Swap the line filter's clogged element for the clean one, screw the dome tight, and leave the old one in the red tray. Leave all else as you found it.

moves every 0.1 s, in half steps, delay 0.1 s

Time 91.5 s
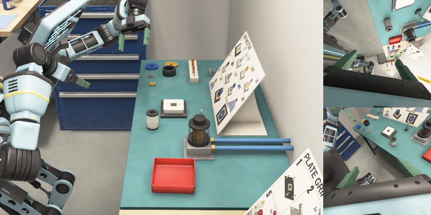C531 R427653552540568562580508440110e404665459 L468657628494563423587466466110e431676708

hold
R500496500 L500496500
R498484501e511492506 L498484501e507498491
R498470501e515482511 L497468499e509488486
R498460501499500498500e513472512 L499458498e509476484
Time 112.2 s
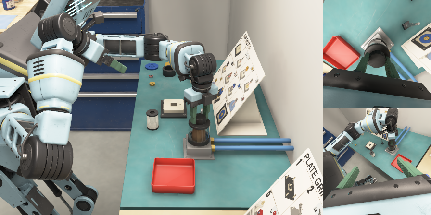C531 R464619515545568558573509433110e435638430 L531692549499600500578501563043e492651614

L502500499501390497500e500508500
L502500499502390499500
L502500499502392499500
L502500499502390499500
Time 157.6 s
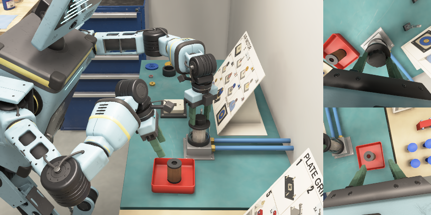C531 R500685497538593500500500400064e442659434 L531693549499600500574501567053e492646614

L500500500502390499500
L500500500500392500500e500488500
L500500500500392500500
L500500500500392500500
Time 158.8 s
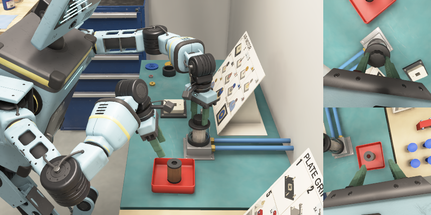C531 R500685497538593500500500400064e442659434 L531693549500600499452501588043e492644615

L502500499500602500500
L502500499500602500500
L502500499500604500500
L502500499500602500500
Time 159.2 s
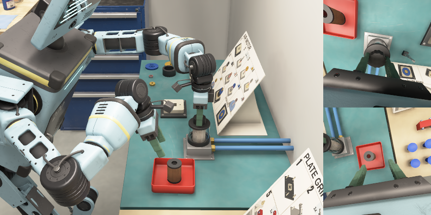C531 R500685497538592500500500400064e442659434 L531693549499600499518501598043e492645615

L502500499500602500500
L499500498500602500500
L499500498500604500500
L499500498501604502500
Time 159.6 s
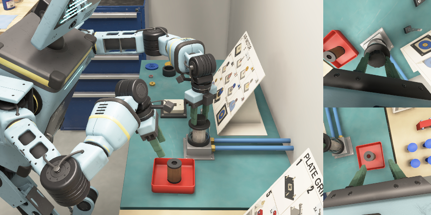C531 R500685497538593500500500400064e442659434 L531693549499600500587500549043e492645615

L499500498501604502500
L499500498499604503500
L499500498499602503500
L499500498499602503500
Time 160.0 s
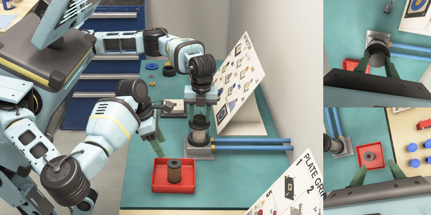C531 R500685497538593500500500400064e442659434 L532693549500600501596500473043e492646614

L499500498499602503500
L499500498499604503500
L499500498501604502500
L499500498501600502500
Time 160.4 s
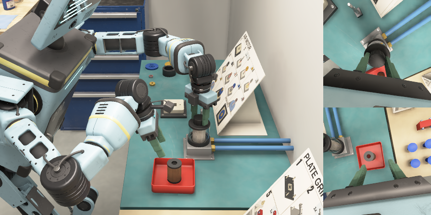C531 R500685497538593500500500400064e442659434 L532693549501600501550500413043e492646615

L497500499501582502500
L498500501501562502500
L498500501501554502500
L498500501503552501500
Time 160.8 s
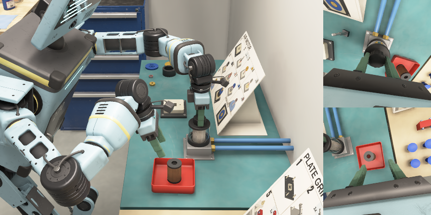C531 R500685497538593500500500400064e442659434 L532693549501600500495500400043e492646615

L500500500503554501500
L498500501503552501500
L498500501503534501500
L500500500500514500500
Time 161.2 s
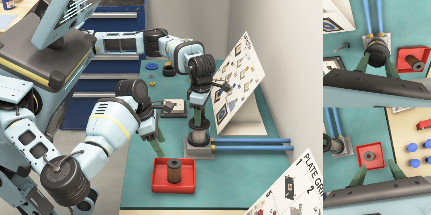C531 R500685497538593500500500400064e442659434 L532693549501600501461501408043e492646615

hold
hold
L500500500500504500516
hold
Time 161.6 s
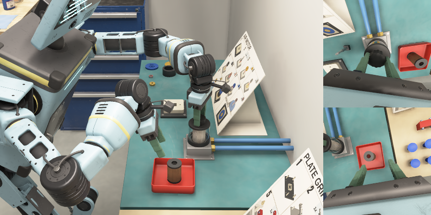C531 R500685497538593500500500400064e442659434 L532693549501600501459501409044e492646615

hold
hold
L500488500
L500464500
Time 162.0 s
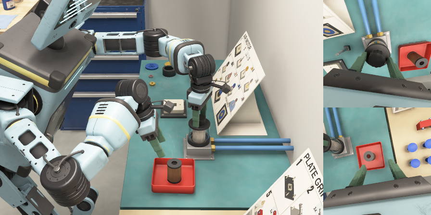C531 R500685497538593500500500400064e442659434 L532693549501600501457501410058e492646615

L499440507499500496503
L494422524497500493500
L492426544494500485508
L487448563490500476500
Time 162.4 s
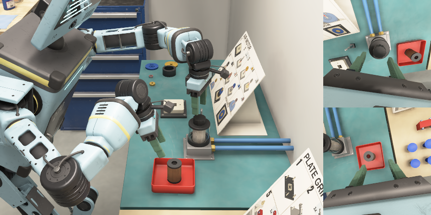C531 R500685497538592500500500400064e442659434 L531677554507600498457501410069e492639622

L483468576488500470507
L481472583487500467500
L482472580487500468503e469494616
L485480564490500476500e468496592
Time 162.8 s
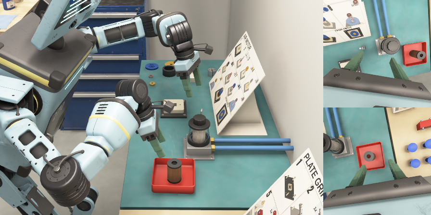C531 R500685497538593500500500400064e442659434 L527671569529595490458503409079e489638643

L489488543493500483500
L495492519
L498498505
hold
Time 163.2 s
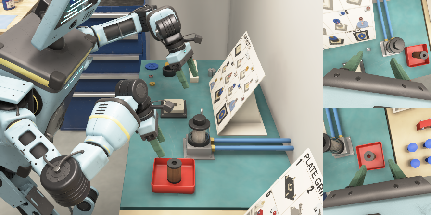C531 R500685497538593500500500400064e442659434 L525669577539591486458504409079e484637657

hold
hold
hold
hold
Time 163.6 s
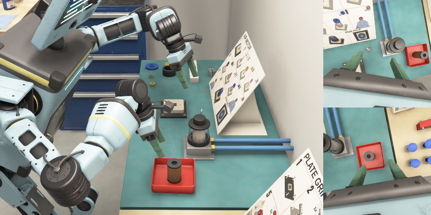C531 R500685497538593500500500400064e442659434 L525669577538591486458504409079e484637657

hold
hold
hold
hold
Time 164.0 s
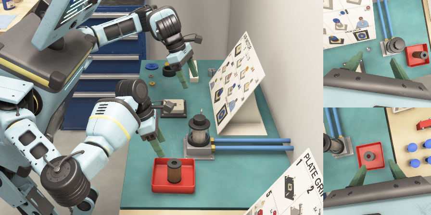C531 R500685497538593500500500400064e442659434 L525669577538591486458504409079e484637657

done
